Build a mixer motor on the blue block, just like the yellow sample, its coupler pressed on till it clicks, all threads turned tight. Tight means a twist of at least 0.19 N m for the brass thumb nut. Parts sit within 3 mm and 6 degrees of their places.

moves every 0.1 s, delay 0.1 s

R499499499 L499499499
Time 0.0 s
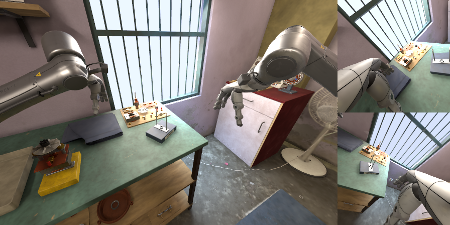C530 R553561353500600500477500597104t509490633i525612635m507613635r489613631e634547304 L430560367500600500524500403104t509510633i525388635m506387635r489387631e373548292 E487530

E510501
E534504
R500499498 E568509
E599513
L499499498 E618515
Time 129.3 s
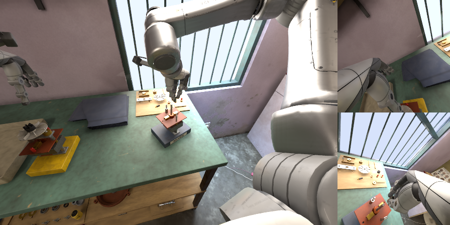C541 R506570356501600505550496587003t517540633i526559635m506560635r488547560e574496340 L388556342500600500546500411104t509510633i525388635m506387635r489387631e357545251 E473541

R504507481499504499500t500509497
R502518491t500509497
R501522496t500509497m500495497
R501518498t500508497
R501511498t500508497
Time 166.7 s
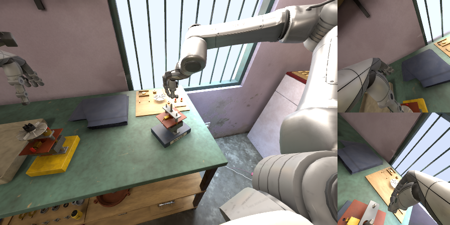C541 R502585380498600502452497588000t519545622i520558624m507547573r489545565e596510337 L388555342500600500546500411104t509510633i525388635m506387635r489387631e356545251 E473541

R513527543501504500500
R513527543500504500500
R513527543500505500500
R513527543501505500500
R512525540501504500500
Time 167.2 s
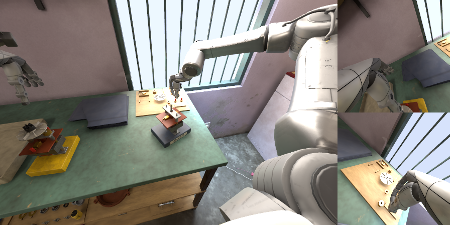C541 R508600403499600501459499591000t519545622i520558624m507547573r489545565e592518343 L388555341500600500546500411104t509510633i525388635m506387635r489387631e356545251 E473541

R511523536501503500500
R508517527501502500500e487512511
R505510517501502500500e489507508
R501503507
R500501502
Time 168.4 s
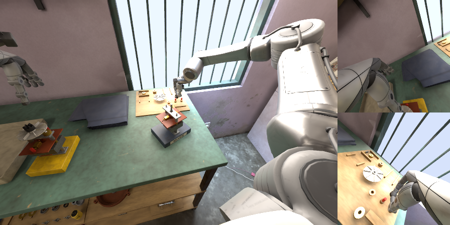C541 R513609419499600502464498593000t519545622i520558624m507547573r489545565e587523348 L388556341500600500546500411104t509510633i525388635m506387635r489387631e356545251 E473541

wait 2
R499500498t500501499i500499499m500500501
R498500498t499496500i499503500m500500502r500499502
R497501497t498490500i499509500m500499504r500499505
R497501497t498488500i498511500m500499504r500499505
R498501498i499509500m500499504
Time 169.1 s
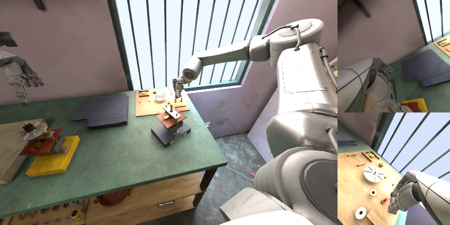C541 R512610419499600502464498593000t518541622i519561624m507547575r489544568e586523348 L388556341500600500546500411104t509510633i525388635m506387635r489387631e356545251 E473541

R498501498m500500502r500500502
R498501498t500499500m499501502r500500501
R497502497
R496508497i500499500
R496514497
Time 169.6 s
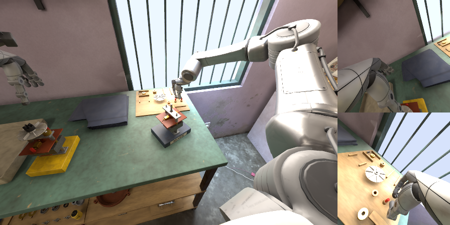C541 R511611418499600502464498593010t517532622i518570624m506547580r489544571e586524348 L388556341500600500546500411104t509510633i525388635m506387635r489387631e356545251 E473541

R498514498
R500511499t500501500
R500506498
R500502498
hold
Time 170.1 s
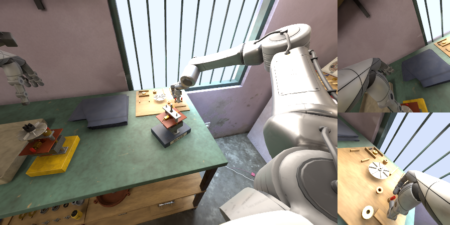C541 R510618418500600502464498593009t517533622i518570624m506547580r489544571e584526350 L388556341500600500546500411104t509510633i525388635m506387635r489387631e356545251 E473541

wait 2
Rt500502500i500498500
Rt500504501i500496500
hold
Rt501504500i501496500
Rt501506500i501496500
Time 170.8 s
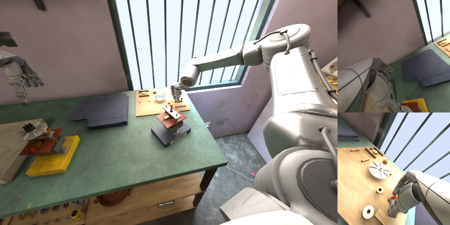C541 R510618418500600502464498593004t517537623i519566624m506547580r489544571e584526350 L388556341500600500546500411104t509510633i525388635m506387635r489387631e356545251 E473541

Ri500496500
Rt501505500i500496500
Rt500501500i500496500
Rt500502499i500499499
Rt501505498i501496497m500500499r500500498
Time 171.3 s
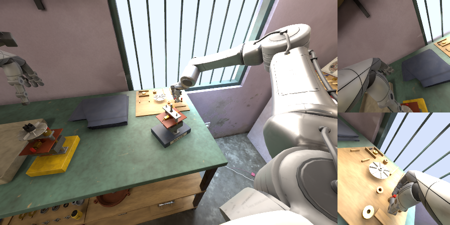C541 R510618418499600502464498593000t518541623i519563625m506547580r489544571e584526350 L388555341500600500546500411104t509510633i525388635m506387635r489387631e356545251 E473541

Rt502508497i501493496m500500496r500500497
Rt501509497i501492497r500500497
R500495499t501508497i501493497m500500497r500500497
R499490499t501508497m500500497r500500497
R499483497t501508497m500500497r500500497
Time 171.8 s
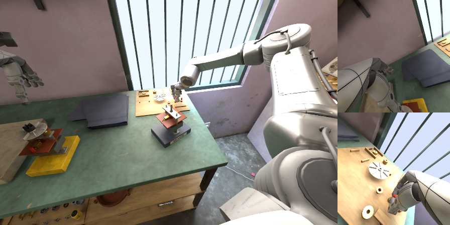C541 R510617418500600502464498593000t518542622i519562624m506547576r489544567e584526350 L388556341500600500546500411104t509510633i525388635m506387635r489387631e356545251 E473541

R498476493t501508497m500500497r500500497
R497471483500498500500t501508497m500500497r500501497
R493470470501496501500
R490470461501495501500t501508497m500500497r500501497e510482488
R489470456501495500500
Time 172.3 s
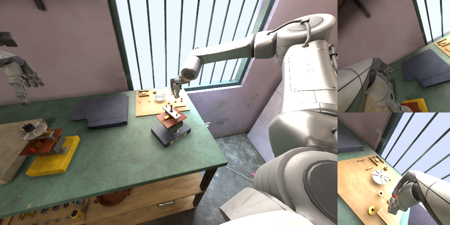C541 R508604409498600503460497592000t518542622i519562624m507547571r489545563e588520346 L388555341500600500546500411104t509510633i525388635m506387635r489387631e356545251 E473541

R488470454500495500500t501508497m500501497r500501498
R488470453500495500500
R488470453500494500500
R489470453500494500500
R489470453500495500500
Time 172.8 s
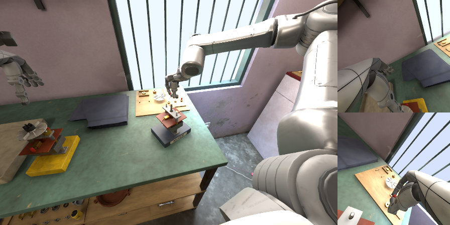C541 R502588386497600505452494587000t518542622i519562624m507548568r489546561e595512338 L388555341500600500546500411104t509510633i525388635m506387635r489387631e356545251 E473541

R488470453500495500500e501485491
R488470453500494500500e499484492
R488471454500494500500
R489477457499495500500
R491487462499495500500
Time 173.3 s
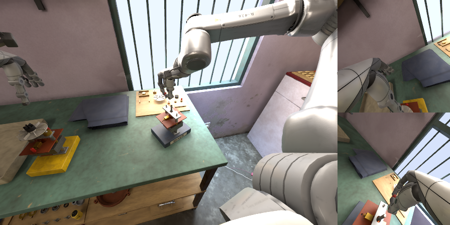C541 R496573362496600506444492582000t518542622i519562624m507548568r489546561e598505333 L388556342500600500546500411104t509510633i525388635m506387635r489387631e356545251 E473541

R492499470500496500500
R495513479
R497522487
R499527494499499500500
R500529498e490506510
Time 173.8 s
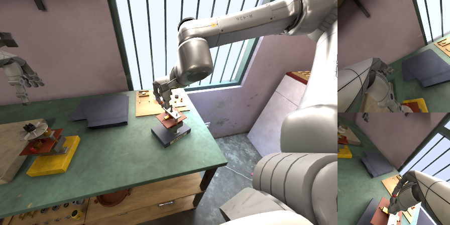C541 R493578351496600506440492580000t518542622i519562624m507548568r489546561e594503334 L388556342500600500546500411104t509510633i525388635m506387635r489387631e357545251 E473541

R500529498e488506510
R500524498e489507510
R501518499e492506508
R501510499e494504505
R500505499
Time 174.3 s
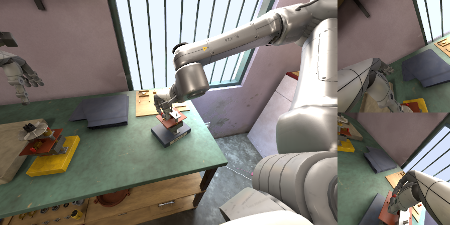C541 R493591350496600506440493579000t518542622i519562624m507548568r489546561e590506339 L388556342500600500546500411104t509510633i525388635m506387635r489387631e356545251 E473541

hold
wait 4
R501499499
hold
R501499499
hold
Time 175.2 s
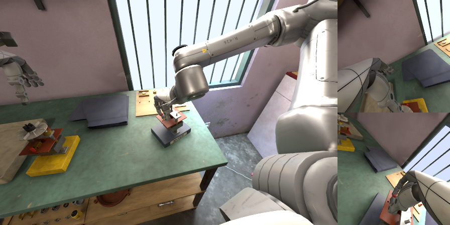C541 R493591350495600506440493579000t518542622i519562624m507548568r489546561e590507339 L388555342500600500546500411104t509510633i525388635m506387635r489387631e356545251 E473541

hold
R501500499502500502500
R502502499503499504500
R502504498502499504500
R501506498
R500506499
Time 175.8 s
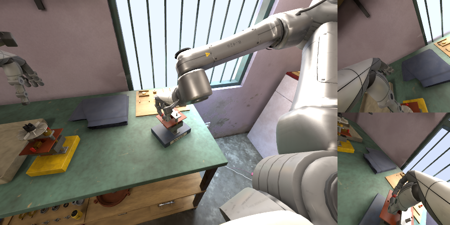C541 R493593350491599508439488579000t518542622i519562624m507548568r489546561e591509339 L388555342500600500546500411104t509510633i525388635m506387635r489387631e356545251 E473541

R500504499
R500502500
hold
R500500499
R499500498
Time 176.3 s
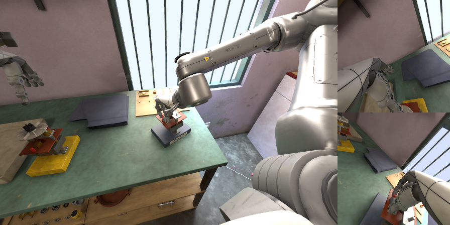C541 R493595351491599508439488579000t518542622i519562624m507548568r489546561e591509340 L388555342500600500546500411104t509510633i525388635m506387635r489387631e356545251 E473541

R500500497
R501500497
R502500499
hold
R501500500
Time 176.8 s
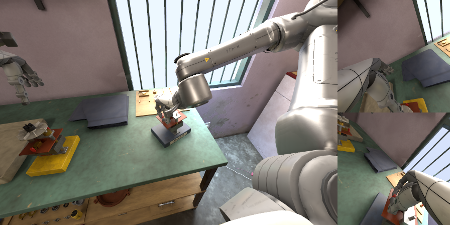C541 R493595350491599508439488579000t518542622i519562623m507548568r489546561e591509340 L388555342500600500546500411104t509510633i525388635m506387635r489387631e357545251 E473541

R500501499
R499502499
R500502499
hold
hold
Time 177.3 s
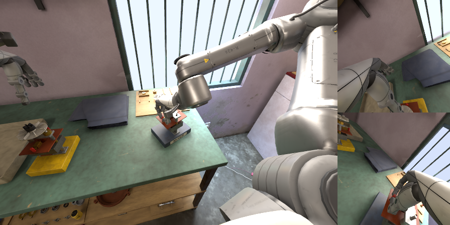C541 R493596350491599508439488579000t518542622i519562623m507548568r489546561e591510340 L388555342500600500546500411104t509510633i525388635m506387635r489387631e357545251 E473541

hold
R500497499
R500494499
R500492499
R500491499
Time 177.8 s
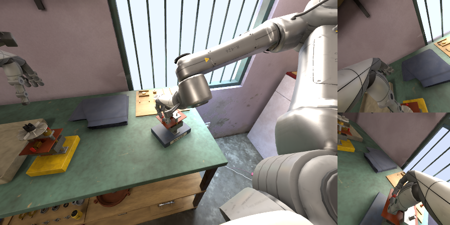C541 R493595350491599508439488579000t518542622i519562623m507548568r489546561e591509340 L388556342500600500546500411104t509510633i525388635m506387635r489387631e356545251 E473541

R500492499
R500493499
hold
hold
hold
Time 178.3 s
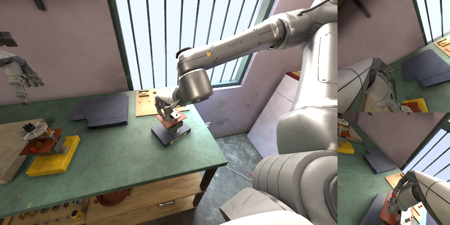C541 R493592350491599508439488579000t518542622i519562623m507548568r489546561e592508339 L388555342500600500546500411104t509510633i525388635m506387635r489387631e356545251 E473541

R500500500501501500500
R500501500502501501500
R500503499502500501500
R501506499
R501506499
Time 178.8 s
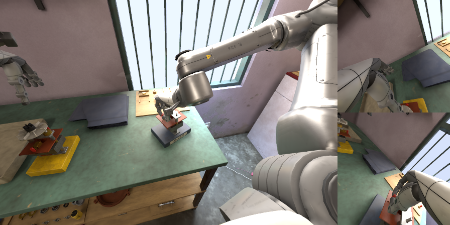C541 R493593351490599510440486579000t518542622i519562623m507548568r489546561e592509339 L388555342500600500546500411104t509510633i525388635m506387635r489387631e356545251 E473541

R500504500
R500502500
R500501501
hold
R499500499
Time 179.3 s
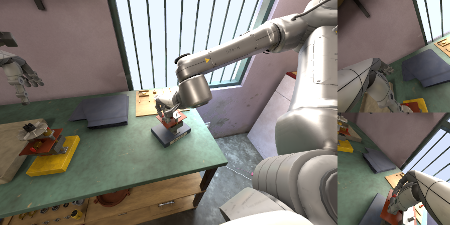C541 R493595352490599510440486579000t518542622i519562623m507548568r489546561e591510340 L388555342500600500546500411104t509510633i525388635m506387635r489387631e356545251 E473541

R498500498
R498500497
R500500496
R501499496
R502499497
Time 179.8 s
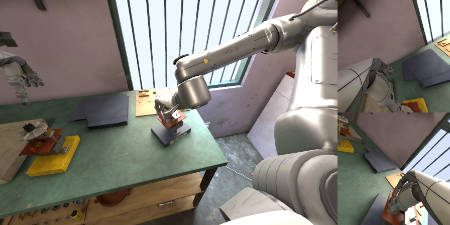C541 R493595350490599511440486579000t518542622i519562623m507548568r489546561e590510341 L388555342500600500546500411104t509510633i525388635m506387635r489387631e357545251 E473541

R502499498
R502500499
R502500500
R502500500
R502499501
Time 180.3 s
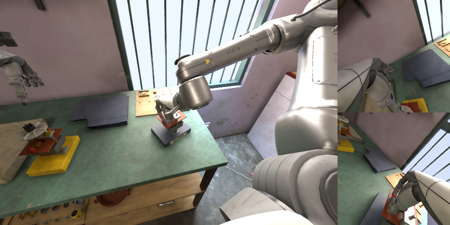C541 R494595350490599511440486579000t518542622i519562623m507548568r489546561e591510340 L388555342500600500546500411104t509510633i525388635m506387635r489387631e356545251 E473541

R501499501
R500500502
hold
R499500501
R499500499e494497502
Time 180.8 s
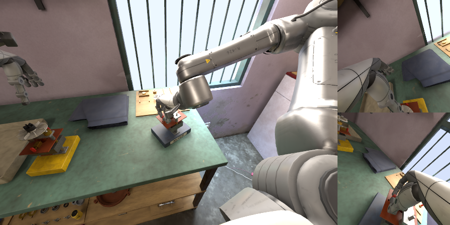C541 R494595351490599510440486579000t518542622i519562623m507548568r489546561e592510340 L388555342500600500546500411104t509510633i525388635m506387635r489387631e357545251 E473541

R500501497
R500501497
R500502498
hold
hold
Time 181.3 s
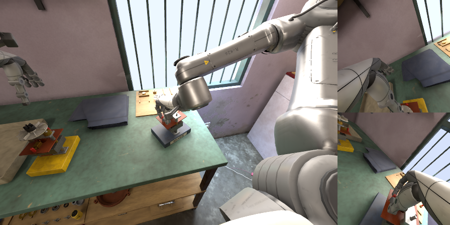C541 R493596351490599511440486579000t518542622i519562623m507548568r489546561e590510341 L388556342500600500546500411104t509510633i525388635m506387635r489387631e356545251 E473541

hold
R501498499
R501494499
R500491499
R500490499
R500492499
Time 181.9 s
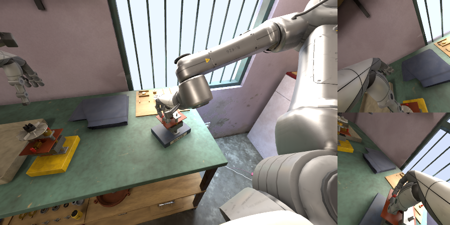C541 R493594351490599511440486579000t518542622i519562623m507548568r489546561e591509339 L388556342500600500546500411104t509510633i525388635m506387635r489387631e356545251 E473541

R500494499
hold
hold
hold
R499500499500500501500
R498501499501500502500
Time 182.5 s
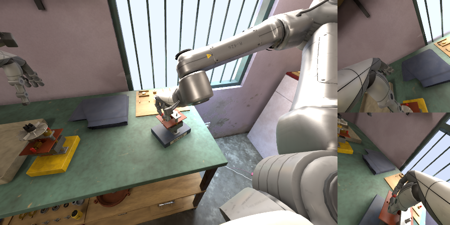C541 R493592351490599511440486579000t518542622i519562623m507548568r489546561e592509339 L388556342500600500546500411104t509510633i525388635m506387635r489387631e356545251 E473541

R498503498t501508497i501494498r500501500
R500505498
R500506499
R500504500
R500502500
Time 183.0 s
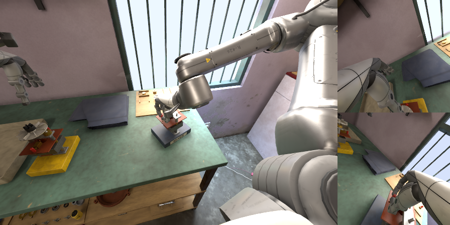C541 R492594351488599511440484578000t518542622i519563624m507548568r489547561e591510340 L388556342500600500546500411104t509510633i525388635m506387635r489387631e356545251 E473541

R501501500
R500500499
R499500498
hold
R501500498
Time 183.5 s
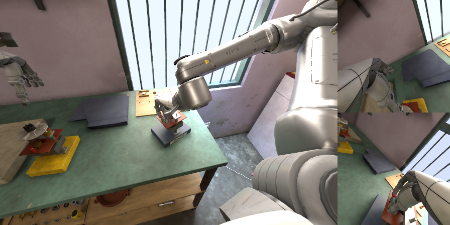C541 R492595351488599511440484578000t518543622i519563624m507548568r489547561e590510341 L388556342500600500546500411104t509510633i525388635m506387635r489387631e356545251 E473541

R502500498
R502500499
hold
R500501500
hold
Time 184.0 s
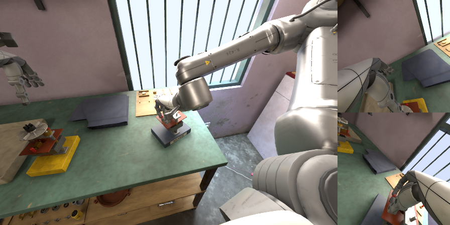C541 R493595351488599511440484578000t518543622i519563624m507548568r489547561e591511341 L388556342500600500546500411104t509510633i525388635m506387635r489387631e356545251 E473541

R500502499
hold
hold
R500500499
hold
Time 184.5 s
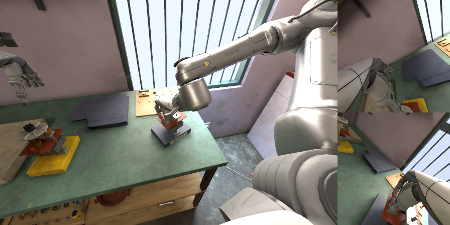C541 R493596351488599511440484578000t518543622i519563624m507548568r489547561e590511341 L388556342500600500546500411104t509510633i525388635m506387635r489387631e356545251 E473541

hold
R500497499
R500494499
R500492499
R501491499
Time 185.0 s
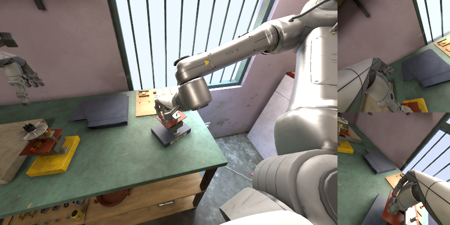C541 R492595351488599511440484578000t518543622i519563624m507548568r489547561e591510340 L388556342500600500546500411104t509510633i525388635m506387635r489387631e356545251 E473541

R501491499
R500493499
hold
hold
hold
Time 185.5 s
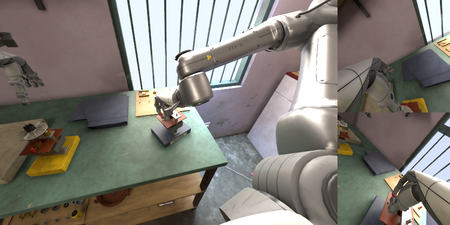C541 R492592351488599511440484578000t518543622i519563624m507548568r489547561e592509339 L388556342500600500546500411104t509510633i525388635m506387635r489387631e356545251 E473541

R501499498502501500500
R501500497503502501500
R500503497503501501500
R500506498
R500505499
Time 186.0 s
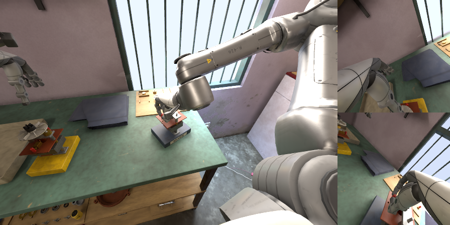C541 R493593351488598515441481579000t518543622i519563624m507548568r489547561e590510341 L388556342500600500546500411104t509510633i525388635m506387635r489387631e356545251 E473541

R500504500
R500502500
R501501501
R500500500e497498500
R499500499
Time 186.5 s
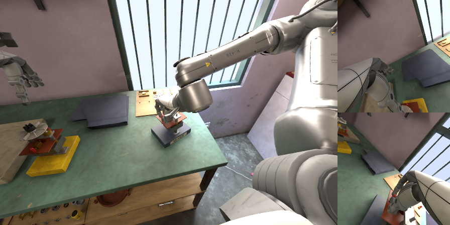C541 R493595351488598515441481579000t518543622i519563624m507548568r489547561e590511341 L388556342500600500546500411104t509510633i525388635m506387635r489387631e356545251 E473541

R498499498
R498499497
hold
R501500496
hold
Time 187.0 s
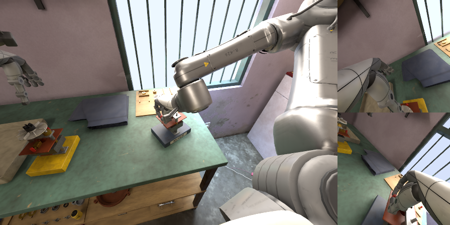C541 R492595350488598515441481579000t518543622i519563624m507548568r489547561e589509341 L388555342500600500546500411104t509510633i525388635m506387635r489387631e357545251 E473541

R503499497
R503499499
R503500500
R502500500
R502500501
